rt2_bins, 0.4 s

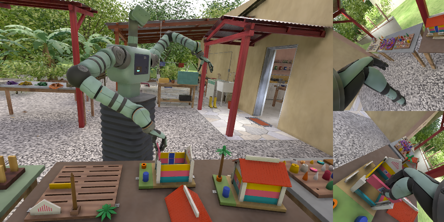R 378 -347 870, -1 -1 -100, 87 49 -1, 2, tips 13 32 104, 19 45 105, 4 47 105. L 435 353 1231, 0 0 -100, -100 0 0, 81, tips 13 10 103, 18 -89 104, 3 -90 105. Base. Camera 679 -1042 1280, -35 90 -27, 92 38 6

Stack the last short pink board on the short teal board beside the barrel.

0 128 128 124 133 121 119 255 128 128 128 128 128 128 128 128 128 128 128 128 128 128 128 0 128 128 128 128 128 128 128 128 128 128 128 128
